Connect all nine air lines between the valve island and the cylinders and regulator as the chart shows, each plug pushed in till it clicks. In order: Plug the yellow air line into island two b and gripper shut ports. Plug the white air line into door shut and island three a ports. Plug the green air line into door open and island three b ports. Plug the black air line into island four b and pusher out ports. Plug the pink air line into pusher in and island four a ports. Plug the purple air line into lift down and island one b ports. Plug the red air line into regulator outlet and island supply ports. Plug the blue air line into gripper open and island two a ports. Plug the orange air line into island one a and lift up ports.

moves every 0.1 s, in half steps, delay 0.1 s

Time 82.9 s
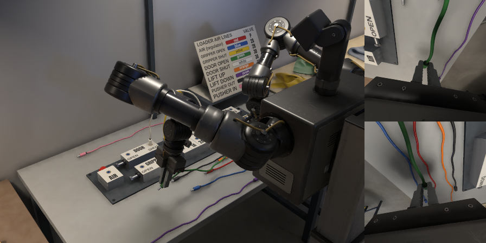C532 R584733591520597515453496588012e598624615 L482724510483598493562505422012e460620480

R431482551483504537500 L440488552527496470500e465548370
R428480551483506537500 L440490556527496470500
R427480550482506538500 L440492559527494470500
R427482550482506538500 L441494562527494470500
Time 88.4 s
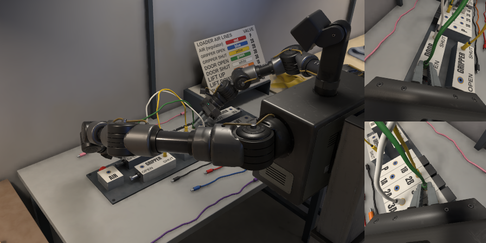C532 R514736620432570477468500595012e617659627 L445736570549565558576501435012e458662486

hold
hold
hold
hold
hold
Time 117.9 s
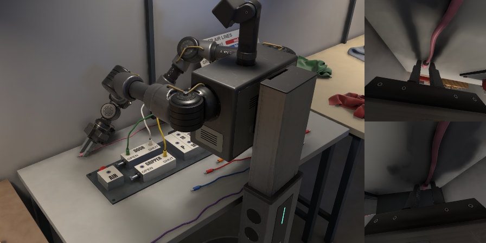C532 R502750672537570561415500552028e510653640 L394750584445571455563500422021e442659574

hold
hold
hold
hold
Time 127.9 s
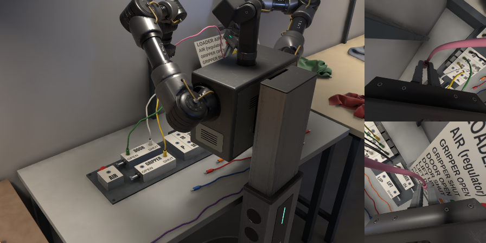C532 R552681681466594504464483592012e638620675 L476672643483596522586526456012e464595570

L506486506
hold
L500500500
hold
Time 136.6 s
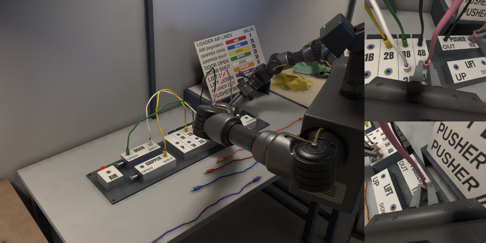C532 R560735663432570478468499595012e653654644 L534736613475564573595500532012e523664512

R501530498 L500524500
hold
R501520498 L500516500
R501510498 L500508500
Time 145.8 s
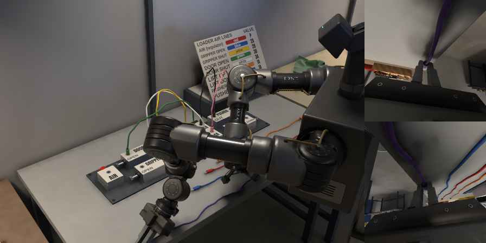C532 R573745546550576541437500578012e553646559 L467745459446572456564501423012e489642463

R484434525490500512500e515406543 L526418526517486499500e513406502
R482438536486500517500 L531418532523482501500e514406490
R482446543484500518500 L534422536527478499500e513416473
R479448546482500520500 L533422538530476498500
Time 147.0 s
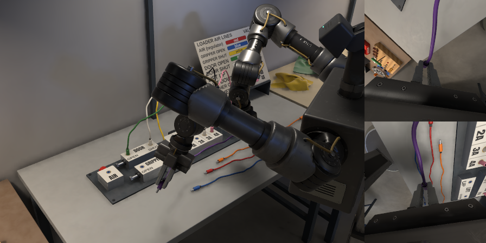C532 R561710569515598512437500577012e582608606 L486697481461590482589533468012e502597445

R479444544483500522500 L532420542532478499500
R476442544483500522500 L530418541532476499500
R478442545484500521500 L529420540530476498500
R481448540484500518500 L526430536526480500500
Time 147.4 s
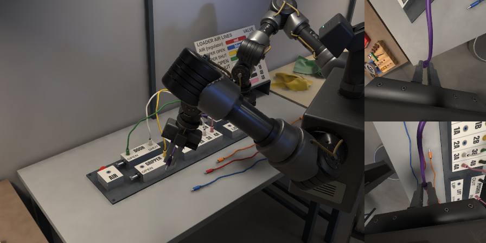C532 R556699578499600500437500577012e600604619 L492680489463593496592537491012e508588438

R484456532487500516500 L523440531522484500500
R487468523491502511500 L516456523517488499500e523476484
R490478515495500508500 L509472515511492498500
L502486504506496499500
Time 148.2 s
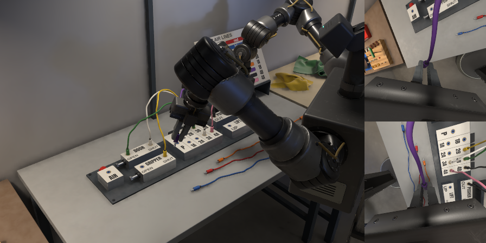C532 R553690585488599490437500577012e610604625 L496668495463593506593536508012e513583434

L500500500
B500500493
B500500479
R502500501 B501500461
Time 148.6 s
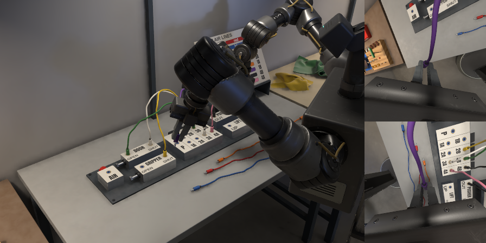C532 R554690585488599491438500578012e614604625 L496668497463593507593536507012e511583437

R504500505 L504498505 B502500445
L505498508 B502500435
B501500431
R503500499 B501500433
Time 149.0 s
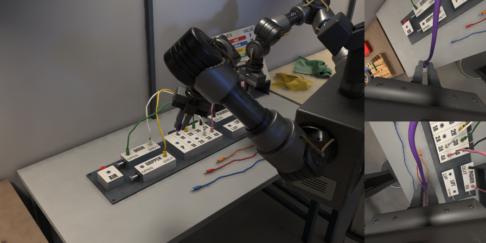C532 R571690597487599493451500587012e639604626 L500668519465593513593536491012e504583460

B501500440
L498500496 B501500451
B501500467
B501500485
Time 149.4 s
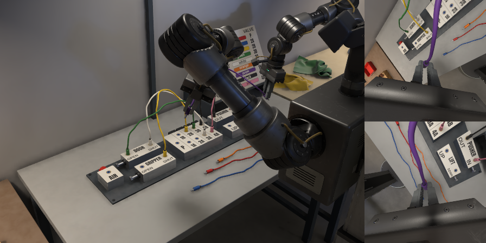C532 R591690606486599495467500594012e659604624 L507668541467593518590537476012e502583478

R495500497 L496500495
R495498497
hold
hold
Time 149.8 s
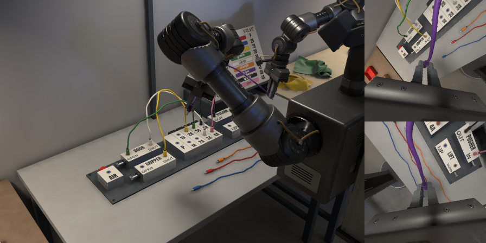C532 R591690606486599495468500595012e659604624 L507668541468593519590536475012e501583479

hold
hold
hold
hold
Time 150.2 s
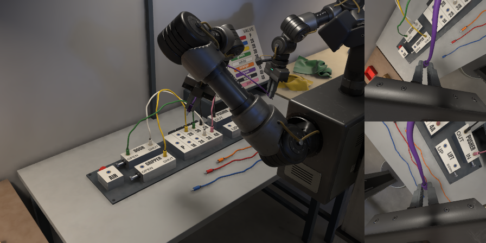C532 R591690606486599495467500595012e659604624 L507668541467593519590537475012e501583479

R498500506499500502500 L502504508503498499500
R499500516498500506500 L505512522507494497500
R499506531497500512500 L509526542513488494500
R499514542495500518500 L511540557519484493500
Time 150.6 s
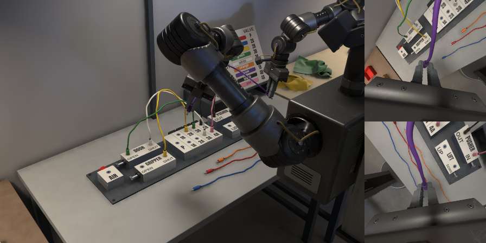C532 R591690608483598494467500595012e662606625 L508670544468593521591536479012e500585482

R498528551492500523500 L509558570524480492500
R496538557491500525500 L508572579528478490500
R497544560491500528500 L507582581531478489500
R495548559491500528500 L504584581532476487500e484568566
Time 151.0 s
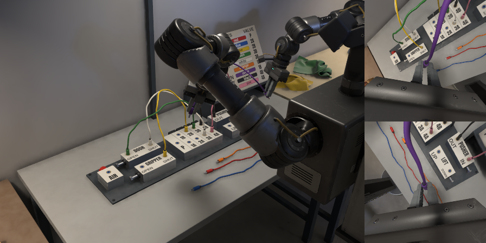C532 R590696618468594489467500594012e674618630 L509682558470590531595532498012e497595494

R495550556491500528500 L504584579532476487500
R496552554491500528500 L501584579532476487500
R497552553491500528500 L496584576531476489500
R495554552491500528500 L490584577531474489500
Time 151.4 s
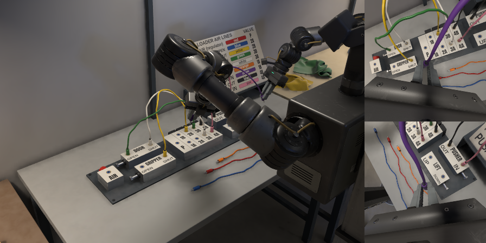C532 R589706630451586483467500594012e684632632 L510699575471584545595522520012e494611507

R494554549491500528500 L488582578531474489500
R495556544491500528500 L484580576531476489500e493592536
R494552534493500526500 L481570566530478491500e495580526
R494546527493502522500 L481560555525480490500e495574518
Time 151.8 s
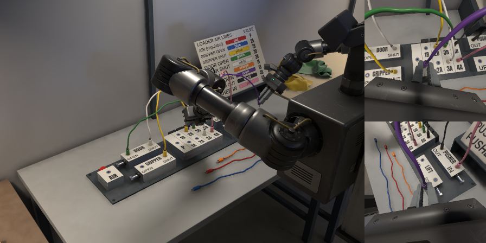C532 R588718639436574478467500594012e689645633 L507716590468577556591509540012e493629515

R496532517495502516500 L484542540519486493500
R496520509498500511500 L488526526512492496500
R498510503498500506500 L494512513507496500500
hold
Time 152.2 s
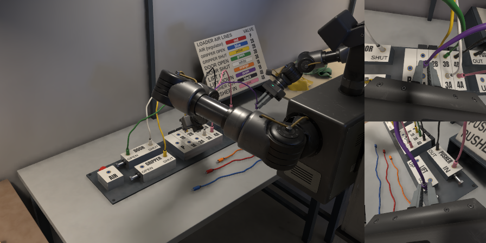C532 R587724643429566475467500594012e689651633 L504724598466571561587500549012e492638517

hold
hold
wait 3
R499498497
hold
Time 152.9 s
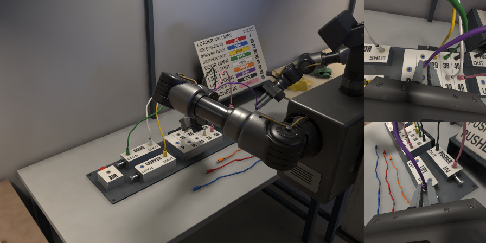C532 R587724643429566475467500595012e689651633 L504724598465571562587500549012e492638517

hold
hold
R496502499 L498502503
R488504500 L493504510
R478508500 L486508517
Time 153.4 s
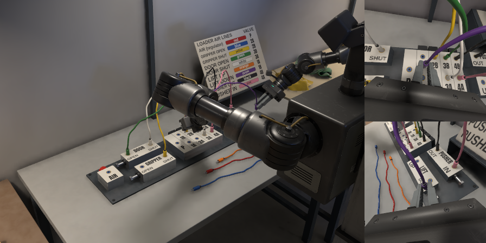C532 R586724642429566475467500594012e688651633 L504724598465571562587500549012e492638517

R471512500 L479512525501500498500
R467518500 L474516529
R464522500 L474520529
R469522499 L480522523500502500500
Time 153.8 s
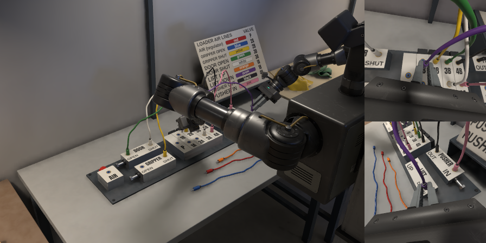C532 R581727642429566475467500594012e682653634 L499727603466571562587499549012e493642518

R478522500 L486522517
R488522500 L492522509
R496520499e487504501 L498522503
R500520500e493506500 L500518500
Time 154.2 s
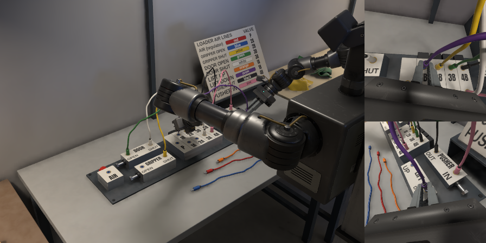C532 R577732642429566475467500594012e678656634 L497732607466571562588500548012e493646519

R500516500e496506499 L500516500
R501514498 L501514498
R501510498 L501512498
R500508500
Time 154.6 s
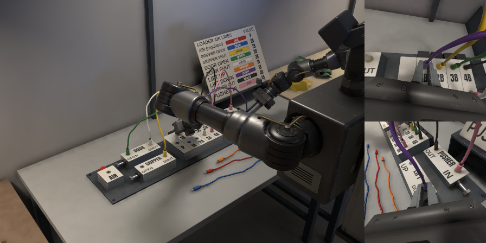C532 R576734643428565476467500595012e677657634 L497734607466570563588499548012e493647519

hold
hold
R500514500 L499514497
R501522498 L499524497
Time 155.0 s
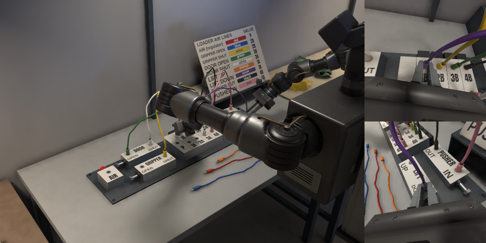C532 R576735643428565475467500594012e677657634 L497735607466570563588499548012e493648519

R500526500 L499530497
R500530500 L500532500
R500526500 L500526500
hold
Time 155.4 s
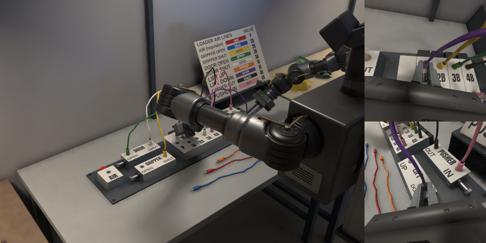C532 R577736642427564476467499595012e676659634 L497736607465569564587499549012e494650519

R500516500 L498518499
R500508500 L499510497e503490502
R500502500 L499502497
R500496500 L499498497
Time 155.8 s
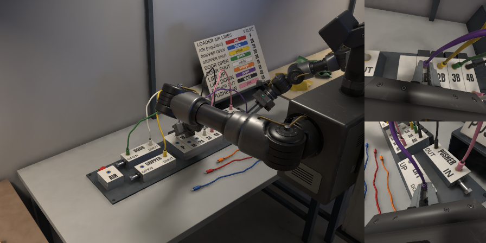C532 R576736643428565475467500594012e677658634 L497736607466570563588499548012e494648519

R500500500 L501500498
R500502500 L501502498
R501504498 L501504498
hold
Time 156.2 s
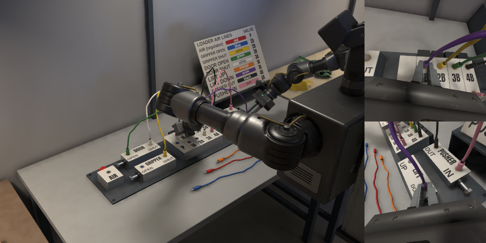C532 R576736642428565475467500595012e677658634 L497736607466570563588499548012e494648520

hold
L500500500500500500500
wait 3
R500504500500500500514 L500500500500500500515
L500500500500500500514
hold
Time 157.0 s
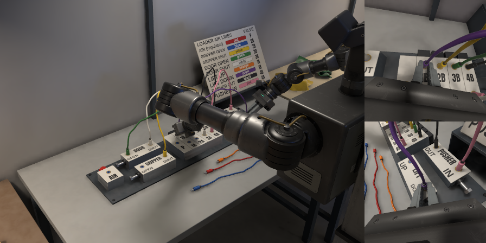C532 R576736643428565476467500595013e677658634 L497736607466570563588499548019e494648519

hold
hold
hold
R504496501 L501496496
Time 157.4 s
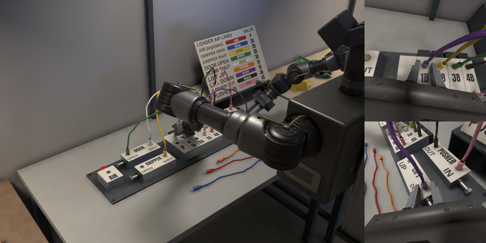C532 R576737643428565476467500595026e677658634 L497736607466570563588499548026e494648519

R512488503 L505492489498500499500
R523480505501500498500 L511482479497500501500
R535472508502500494500 L519470467494504501500
R542470508504498491500 L522466459489508502500
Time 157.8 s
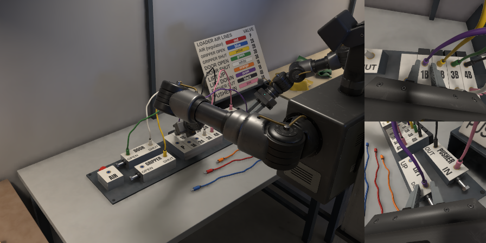C532 R582732644430567476467500595026e680655634 L500732602467572561588501547026e493644518

R547474504508498484500 L524466456483512504500
R546482499510498478500 L526474457477518506500
R542492494512496474500 L524480459471522508500
R541504488512496470500 L523488460468524508500
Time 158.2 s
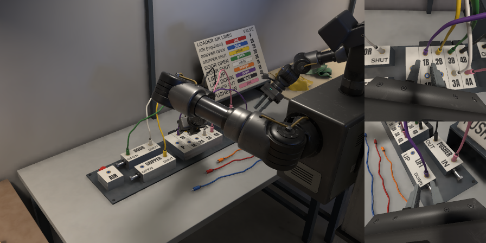C532 R590729644439577480466498594026e684647634 L504727594470578554593510536026e493636516

R540508486514496468500 L523490460468524508500
R541510484514496468500 L525492461467524510500e525456516
R544508483515496469500 L526490460467524510500
R547510483515496469500 L528492461466524509500
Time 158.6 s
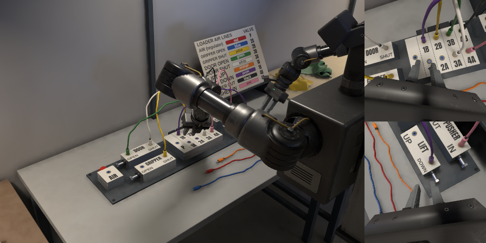C532 R598731641458590487463496593026e682640634 L509725586473587541596522516026e497627519

R549508484514496468500 L529494459466524509500
R548510486514498468500 L531498460467524507500
R546508485514498468500e477488502 L530498462468524508500
R549508484514496468500 L530500462468524508500
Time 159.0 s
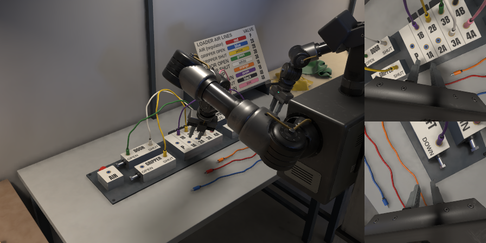C532 R608733638478597496460495592026e678636634 L515724578474593525596529494026e503622523

R549506484512496470500 L530502465467524510500
R549504487515496469500 L529504466467524510500
R549504487515496469500 L529508466467524510500
R548502486514496468500 L526510467468524508500
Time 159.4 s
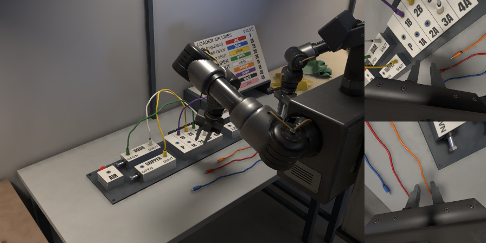C532 R618734635499600505456495590026e672633634 L521725572470595509591531471026e511620530

R548502486514498468500 L525510469468524508500
R548502486514496468500 L523510472468524508500
R546500487514496468500 L522512474467524510500
R548500488514496468500 L519514474467524510500
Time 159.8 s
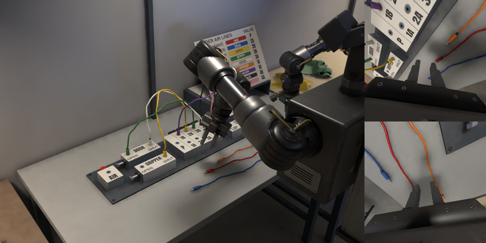C532 R628734633520597515453496588026e662631633 L526727566465593493582527450026e520621537

R546498487514498471500 L516514475468524508500e556514534
R544500488514498471500e434496491 L513514477468524508500e558514533
R541498488514496468500e417490484 L511514479468524508500
R540500490514496468500e409492479 L509516479468524508500
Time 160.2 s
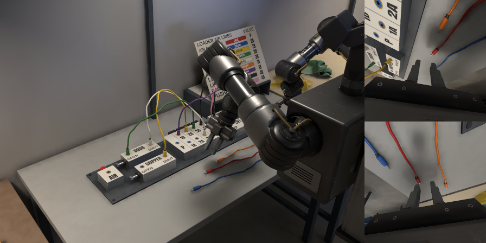C532 R637734631539589525450497587026e649630631 L529730561457588479570518431026e531625543

R538500493514496468500e411498475 L503516481467524510500
R534500496514498471500e418508475 L500516486470524509500
R530502498512498474500e430516479 L500514488473522509500
R523502501510498478500e449520486 L498512492477518506500
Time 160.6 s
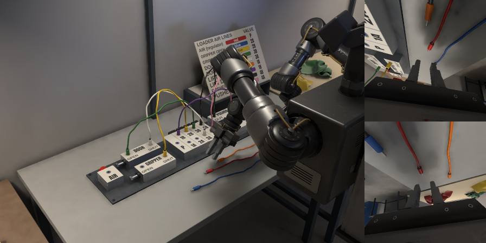C532 R645734630556575535448499585026e633631627 L529734558447579468556504417026e542631548

R516502501507498485500e468520491 L497508493483512504500
R510502499504498491500e483518494 L496506495491506503500
hold
R501500498501500498500
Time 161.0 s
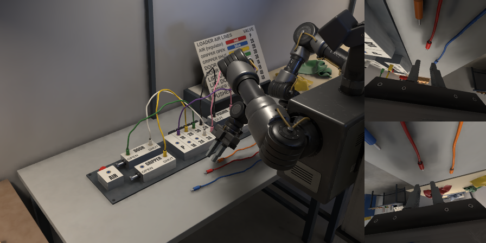C532 R647735630560571537447500585026e628635625 L528735557444576466552500415026e546634550

hold
hold
R500508500500500500495 L500508500500502500495
R498516499 L500518500
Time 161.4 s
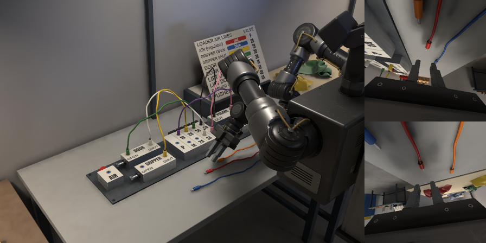C532 R647735630560571537447500585023e628635625 L528736557444576466552500414026e546634550

R498530499 L501530498500500500500
R498538499 L500538500500498500506
R498548499 L500548500
R498550499e496550502 L500550500e495550504
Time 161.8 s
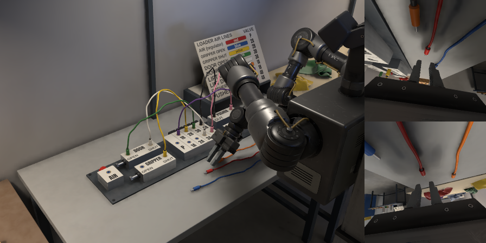C532 R646744630560571537447500585021e626642625 L528744557444576466552500415021e547641551

R500544500e499546502 L501544498e492548502
R501534498e502534501 L501534498e494538501
R501522498 L500524500
R498512499 L500514500
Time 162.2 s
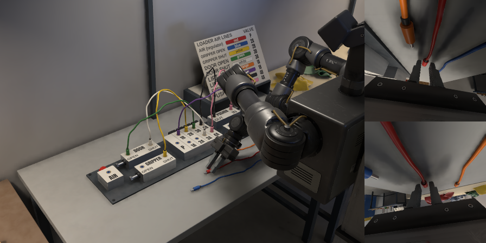C532 R646750630560571537447500585021e626649625 L528750557444576466552500415021e546649551

R500506500
hold
hold
R500502500498500499479 L500502500500500500479
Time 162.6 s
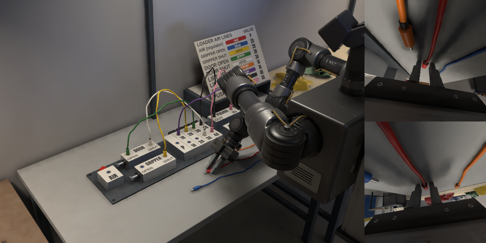C532 R646750630560570538447500585021e626650625 L528750557444575466552500415021e546649551

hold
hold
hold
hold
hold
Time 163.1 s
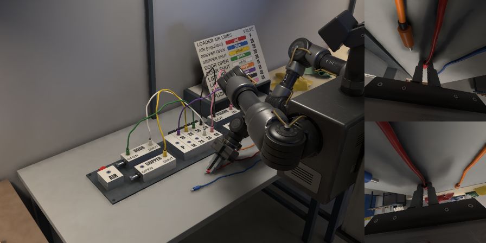C532 R646750630561570537447500585012e626650625 L529750557444575466552500415012e546649551

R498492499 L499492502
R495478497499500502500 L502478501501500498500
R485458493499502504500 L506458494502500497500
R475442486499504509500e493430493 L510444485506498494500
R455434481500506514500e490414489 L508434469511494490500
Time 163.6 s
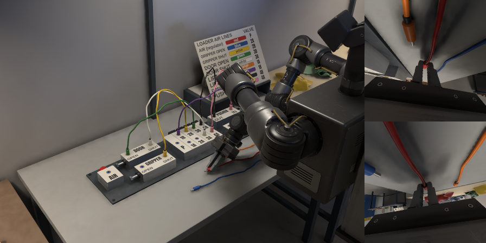C532 R644745629559572536448500585013e626642625 L529745556445577467552500415012e543642550

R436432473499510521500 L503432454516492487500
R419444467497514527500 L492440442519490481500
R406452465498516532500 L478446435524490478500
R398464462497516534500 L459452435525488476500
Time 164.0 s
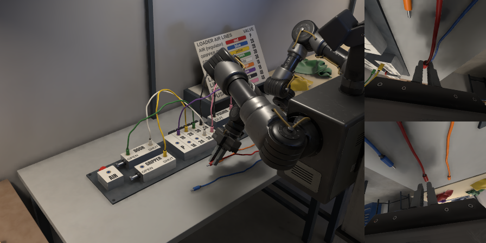C532 R631732623550581532455493589000e626627623 L529732547454585474557505418012e525625541

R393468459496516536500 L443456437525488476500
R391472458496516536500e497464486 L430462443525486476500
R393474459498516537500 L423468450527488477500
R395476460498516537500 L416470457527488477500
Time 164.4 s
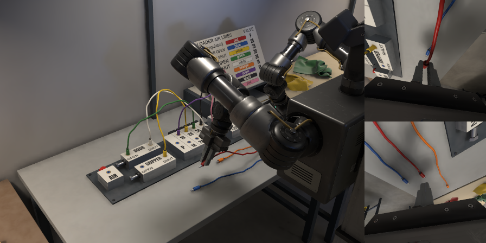C532 R610726615531592525468485594000e625620620 L518724535471595488565510424012e498615515

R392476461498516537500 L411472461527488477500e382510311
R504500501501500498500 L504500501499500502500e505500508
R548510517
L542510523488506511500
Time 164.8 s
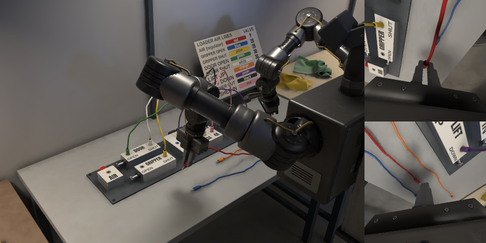C532 R600723610524594525474482595000e624619619 L509721530479598496568512427012e492615507

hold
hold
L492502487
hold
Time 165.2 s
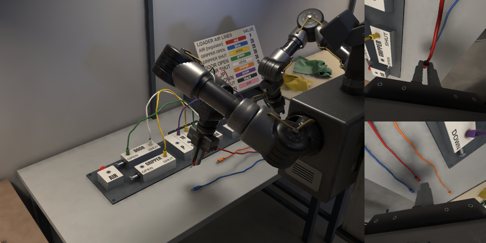C532 R602724612524594524473483595000e625619620 L512721532476597494567512427012e493615507

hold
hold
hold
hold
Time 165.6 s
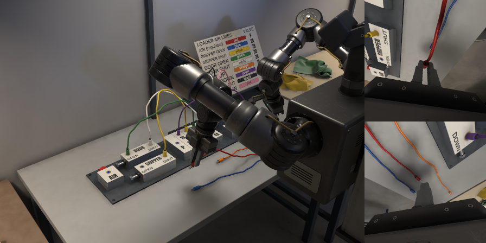C532 R603724612524594524473483595000e625619620 L512721532476597493567512427012e493615507

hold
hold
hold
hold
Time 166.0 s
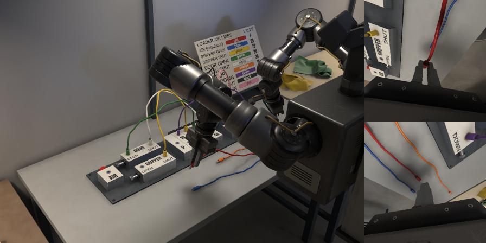C532 R602724612524594524473483595000e624619619 L512721532476597494567512427012e493615507

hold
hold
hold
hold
